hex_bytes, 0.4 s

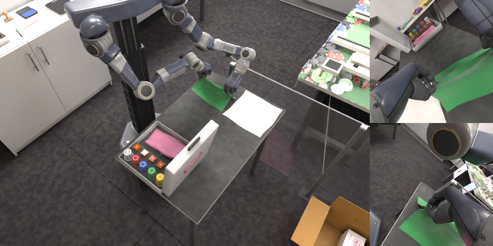R 81 1196 1246, 0 100 0, 65 0 76, 0, tips 16 44 122, 23 56 125, 6 55 123, -10 43 56, -22 42 51. L 230 1195 1118, 0 100 0, 65 0 76, 0, tips 16 -45 122, 24 -57 125, 5 -54 124, -10 -43 56, -22 -42 50. Base. Camera 1284, -2 80 60, 100 2 0

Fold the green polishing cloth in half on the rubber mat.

7CE6A5670800800800FFF8008008008008008008008008008008008008008008007C66AD66A800800800FFF800800800800800800800800800800800800800800800800800800
